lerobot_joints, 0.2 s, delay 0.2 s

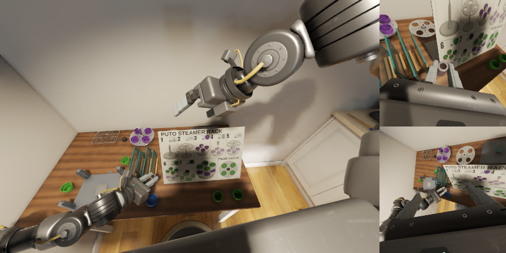R joints 123 34 -76 144 -68 6 22, 393 -78 1302, 39 50 -77, 27 -87 -42, 110. L joints 29 51 -86 138 16 -50 -141, 377 112 958, 59 -57 -57, -69 -72 0, 24. Torso joints 841. Base. Camera 127 -14 1537, 67 -12 -73, -18 -98 0
{"right_j1.pos": 123.4, "right_j2.pos": 34.4, "right_j3.pos": -76.2, "right_j4.pos": 143.9, "right_j5.pos": -67.7, "right_j6.pos": 5.9, "right_j7.pos": 22.2, "right_grip.pos": 100, "left_j1.pos": 29.4, "left_j2.pos": 50.7, "left_j3.pos": -86.3, "left_j4.pos": 137.9, "left_j5.pos": 15.9, "left_j6.pos": -50.3, "left_j7.pos": -140.9, "left_grip.pos": 22, "t1.pos": 841.0, "forward.pos": 0.0, "left.pos": 0.0, "turn_left.pos": 0.0}

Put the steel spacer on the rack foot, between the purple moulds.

{"right_j1.pos": 123.5, "right_j2.pos": 34.3, "right_j3.pos": -76.2, "right_j4.pos": 144.0, "right_j5.pos": -67.7, "right_j6.pos": 5.9, "right_j7.pos": 22.4, "right_grip.pos": 100, "left_j1.pos": 52.7, "left_j2.pos": 50.3, "left_j3.pos": -89.7, "left_j4.pos": 129.8, "left_j5.pos": -7.4, "left_j6.pos": -44.2, "left_j7.pos": -109.7, "left_grip.pos": 18, "t1.pos": 841.1, "forward.pos": 0.0, "left.pos": 0.0, "turn_left.pos": 0.0}
